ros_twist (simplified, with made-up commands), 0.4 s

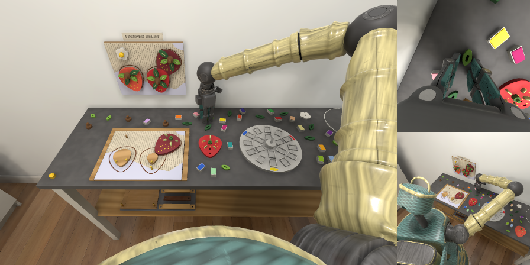R 739 -317 21, 0 0 -100, -100 3 0, 27. Base. Head -22 46. Camera 125 -31 612, 64 -26 -72, -37 -93 0

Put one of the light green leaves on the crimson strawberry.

twist: {linear: {x: -0.001, y: -0.001, z: -0.007}, angular: {x: 0.00, y: 0.00, z: 0.00}}
gripper: {position: 0.012}
cmd_vel: {linear: {x: 0.000, y: 0.000}, angular: {z: 0.000}}
head: {pan: 0.00, tilt: 0.00}
